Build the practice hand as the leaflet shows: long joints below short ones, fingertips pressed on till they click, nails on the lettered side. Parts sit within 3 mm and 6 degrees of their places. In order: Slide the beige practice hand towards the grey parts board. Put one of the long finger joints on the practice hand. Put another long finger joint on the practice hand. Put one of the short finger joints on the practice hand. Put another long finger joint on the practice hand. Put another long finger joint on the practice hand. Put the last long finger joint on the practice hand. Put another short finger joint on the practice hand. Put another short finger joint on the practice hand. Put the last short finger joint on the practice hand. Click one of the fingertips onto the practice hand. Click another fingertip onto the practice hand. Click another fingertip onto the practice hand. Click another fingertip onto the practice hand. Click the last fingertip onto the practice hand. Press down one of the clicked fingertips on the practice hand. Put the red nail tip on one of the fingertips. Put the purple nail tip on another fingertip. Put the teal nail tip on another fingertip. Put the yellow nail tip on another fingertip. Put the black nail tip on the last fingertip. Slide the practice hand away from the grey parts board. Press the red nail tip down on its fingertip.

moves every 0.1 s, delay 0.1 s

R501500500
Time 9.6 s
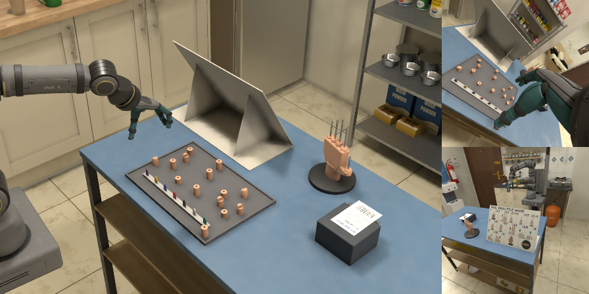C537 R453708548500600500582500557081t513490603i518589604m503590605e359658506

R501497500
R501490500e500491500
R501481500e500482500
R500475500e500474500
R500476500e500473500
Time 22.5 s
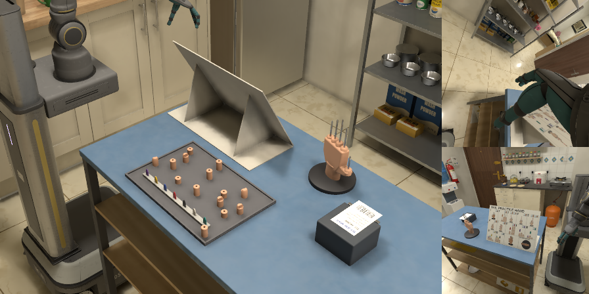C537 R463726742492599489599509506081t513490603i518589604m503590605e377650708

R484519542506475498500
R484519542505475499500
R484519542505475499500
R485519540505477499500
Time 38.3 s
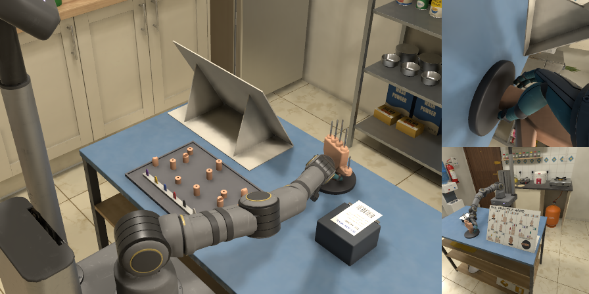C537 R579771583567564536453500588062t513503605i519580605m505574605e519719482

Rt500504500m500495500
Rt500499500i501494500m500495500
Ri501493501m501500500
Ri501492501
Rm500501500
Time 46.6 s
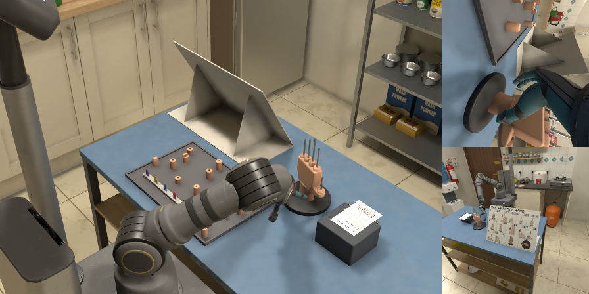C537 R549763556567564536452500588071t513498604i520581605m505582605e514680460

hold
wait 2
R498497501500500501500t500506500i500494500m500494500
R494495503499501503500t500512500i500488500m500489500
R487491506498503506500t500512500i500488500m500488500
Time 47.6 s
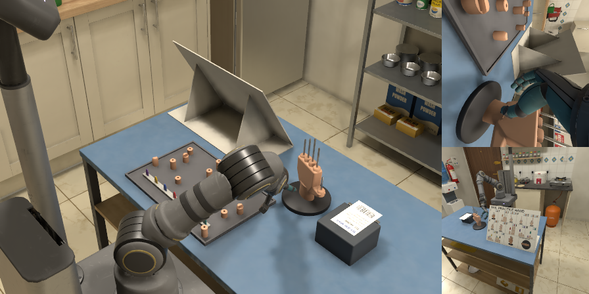C537 R542760558563571532456498590039t513513605i520564605m505565605e509674464

R452485523494510520500t500501500m500496500
R450487524494510521500t500503500m500495500
R449491525494510522500t500507499i500495499m500496499
R449494525494510522500t500501500i501500500m500499500
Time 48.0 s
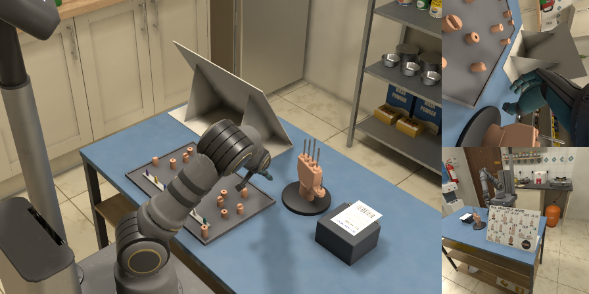C537 R527756565549585521466496594030t513518604i520560605m505561605e499666473

R449498525494510522500i500501500
R450502524494510522500
R451506524494509521500
R454509522494509520500
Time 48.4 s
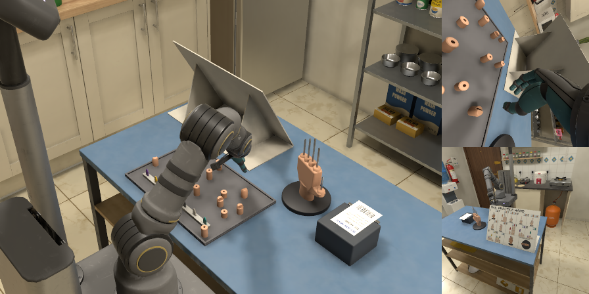C537 R511755572529595511478496597027t513520604i520559605m505560605e491663482

R458511520494508518500
R465512516495507516500
R472511513496506513500
R481509509497504510500
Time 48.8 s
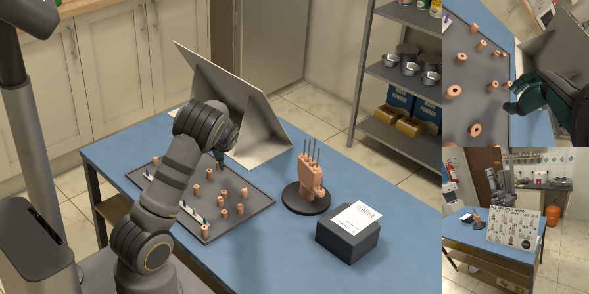C537 R496759579509600503487499599028t513519604i520560605m505560605e487665490

R487507506498503506500
hold
R497502501500501502500
hold
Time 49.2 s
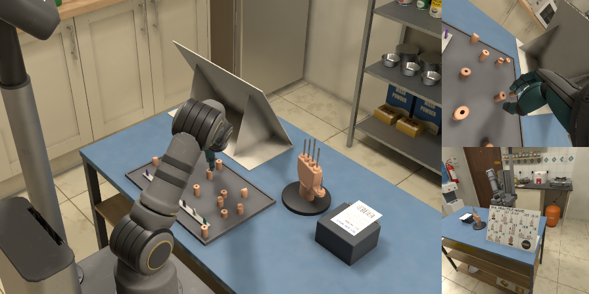C537 R491761581501600499491501600028t513519604i520560605m505560605e486667493

hold
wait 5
R501499499
hold
hold
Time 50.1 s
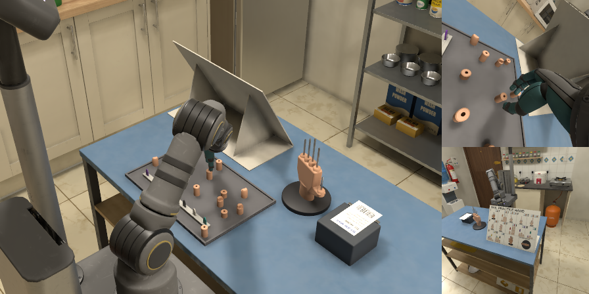C537 R490762581500600500492500600028t513519604i520560605m505560605e487668493

R500502501
R499505503
R498510505
R497513505
R498516504
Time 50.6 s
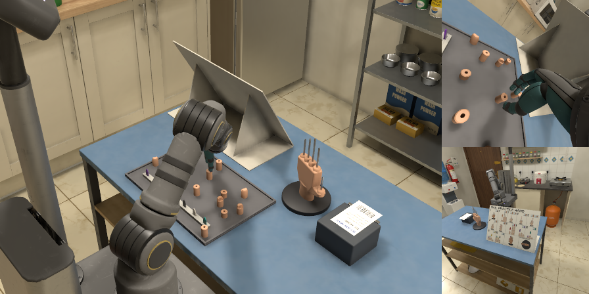C537 R490763582500600500492500600028t513519604i520560605m505560605e487669494

R499517502
R500515501
R500511500
hold
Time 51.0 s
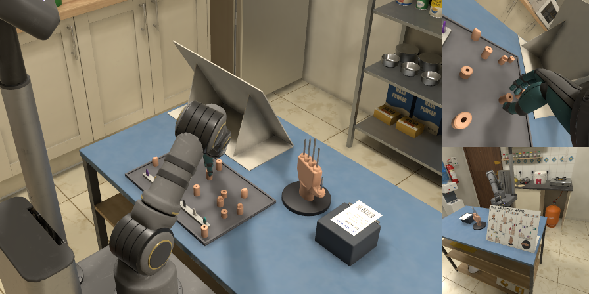C537 R489768583500600500492500600028t513519604i520560605m505560605e488672497

hold
hold
hold
Rt500502500i500498500m500497500
Rt500504500i500495500m500495500
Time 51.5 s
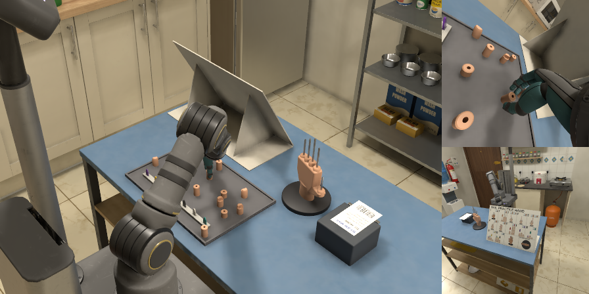C537 R489770583500600500492500600028t513519604i520560605m505560605e488672497

Rt500504500m500495500
Rt500504500i500495500m500495500
Rt500504500i500495500m500495500
Ri500495500m500495500
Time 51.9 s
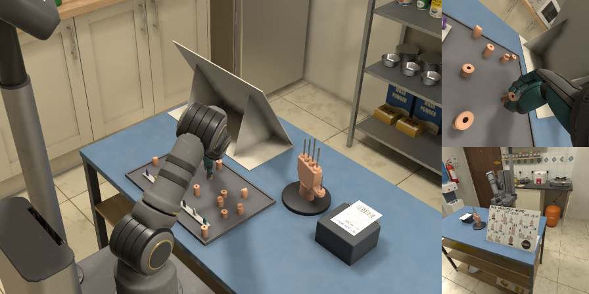C537 R489770583500600500492500600018t513524604i520554605m505554605e488672497

Rt500503500i500495500m500495500
Rt499499500i500495500m500499500
Rt500501500i500499500m500499500
Rt500506498i500499499m500498498
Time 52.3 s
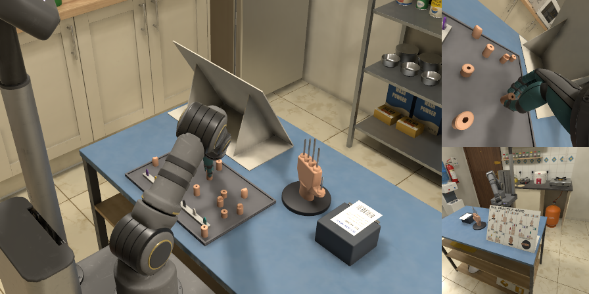C537 R489770583500600500492500600013t513524605i520549606m505550606e488672497

Rt501507498
R500496499i499498499m500497499
R500490499i499497499
R500479499t500505499m500496499
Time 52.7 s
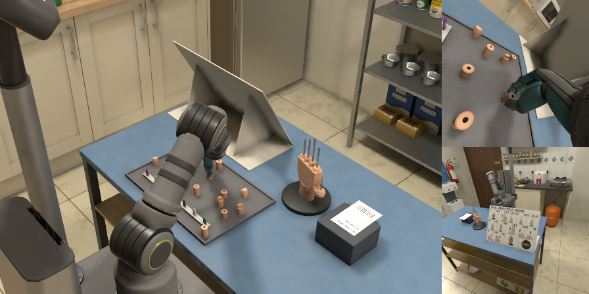C537 R489769583500600500492500600012t513526604i520550605m506551605e488672497

R501471499
R503467498500502500500
R506468495500505500500
R514470488500509500500
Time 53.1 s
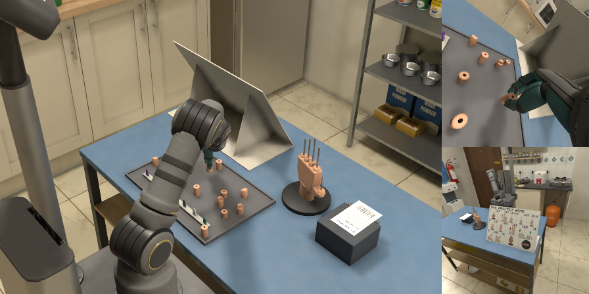C537 R490761583500600500493500600012t513526604i520550605m506550605e486668494

R524471479500513500500
R535472469500518500500
R542473462500522500500
R547474457500524500500
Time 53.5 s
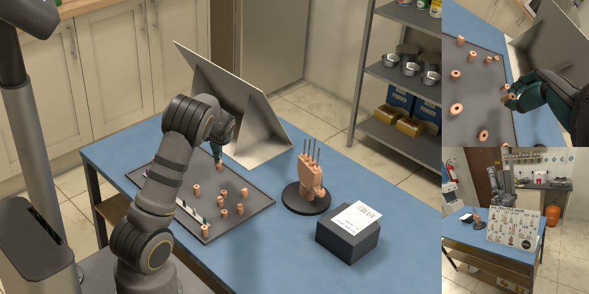C537 R497752576500600500507500600012t513526604i520550605m506550605e482662488

R549475455500525500500t500507499
R551476454500525500500m499496498
R552478454499525500500t501508498i500497499m499495498
R553479454499525500500
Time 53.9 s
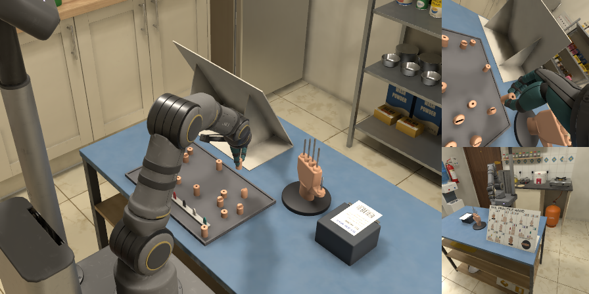C537 R512744563500600501534499594011t513526605i520550605m505550605e477656479

R553479455499525500500
R554480456500525500500
R555480457500525500500
R558481460500525500500
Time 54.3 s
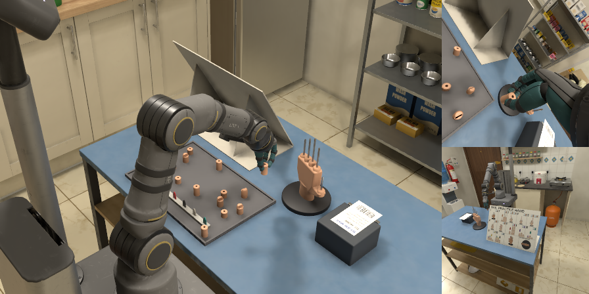C537 R529738549500600500558500582011t514526604i520550605m505550605e473653473

R560483465500525500500t500505499i499498500m500497499
R561486474499524500500t500506499
R560490484499523500500
R554495499499521499500t500507498i499497499m500496498
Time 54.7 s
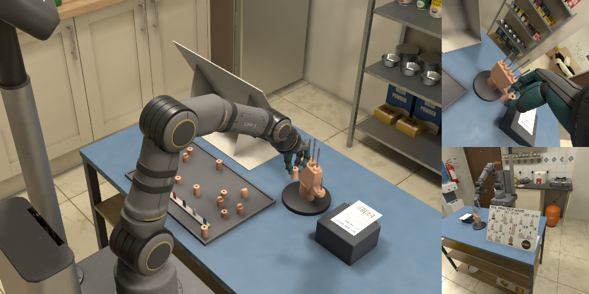C537 R547733538499600500577501563011t513526605i520550606m505550605e474653472

R548500512500519499500
R537503521500516499500i500496498
R528506524500514499500t500508498
R517507520500510499500i500497499
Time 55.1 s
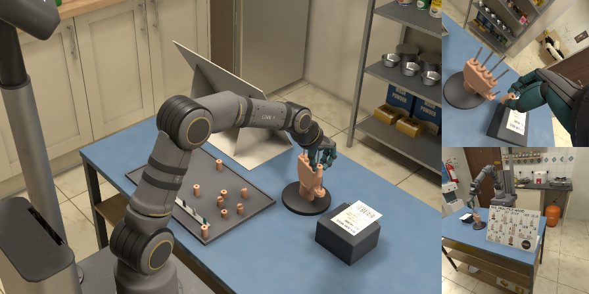C537 R562732541499600500589501546011t513526605i520549605m505550605e481658481

R510508514
Rt500505498i499498500m500497499
hold
R501501501
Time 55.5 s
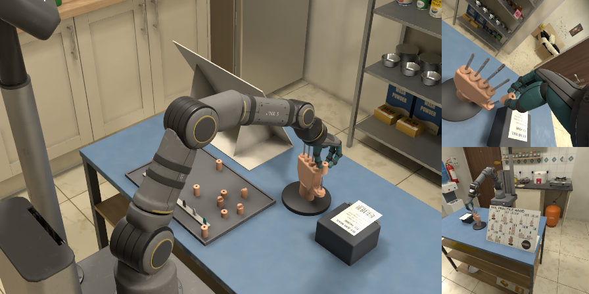C537 R565734546500600500592500540011t513526604i520550605m505550605e484662487

hold
hold
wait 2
R500503500502501499500
R499506500503501498500
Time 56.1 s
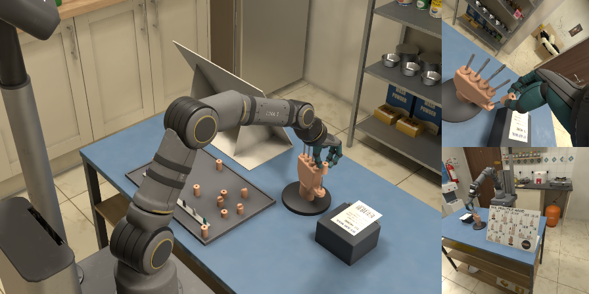C537 R565735546500600500592500540012t513526604i520550606m505550605e484662487

R499508500503500498500
R500509499
R500508499
R501508499
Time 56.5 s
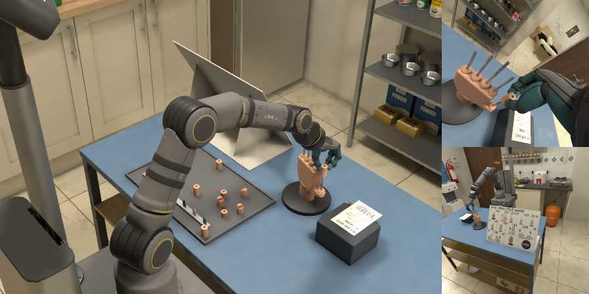C537 R565737546502600503592497540012t513526604i520550606m505550605e483662487

R501508500
R501510500
R500515500
R500519499
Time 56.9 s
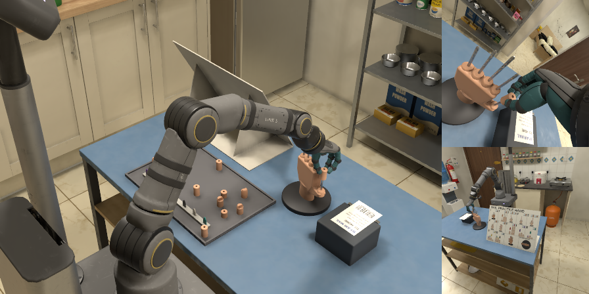C537 R565740546502600503592497540011t513526604i520550606m505550605e484663488

R500522499
R501523499
R501518500
R501513500
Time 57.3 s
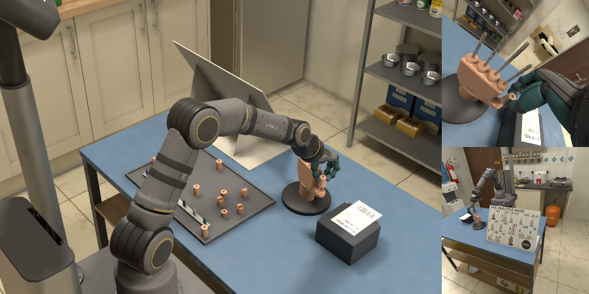C537 R565747546502600503592497540012t513526604i520549606m505550605e485665490

hold
hold
hold
hold
